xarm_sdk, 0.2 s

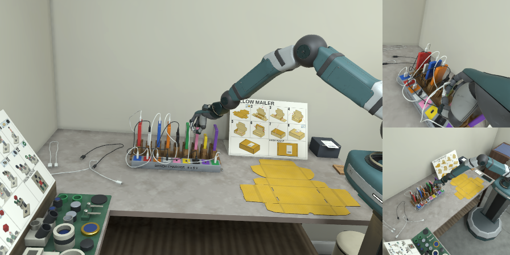R 561 -520 187, 33 6 -94, 33 -94 5, 1, tips 18 35 106, 20 59 108, 6 45 63. Base. Camera 695 742 707, -9 -93 -37, -99 6 10
arm.set_servo_cartesian([560.5, -520.4, 186.5, 176.8, -19.1, 20.4])
arm.set_gripper_position(10)
arm.move_thumb(17.9, 35.5, 106.1)
arm.move_index(20.4, 58.6, 108.2)
arm.move_middle(6.4, 44.7, 62.9)
base.move(0.0, 0.0, 0.0)

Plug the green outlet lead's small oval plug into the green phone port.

arm.set_servo_cartesian([547.8, -545.3, 190.9, 177.6, -24.0, 13.1])
arm.set_gripper_position(2)
arm.move_thumb(21.9, 49.5, 98.1)
arm.move_index(21.4, 45.6, 100.2)
arm.move_middle(6.4, 44.7, 63.5)
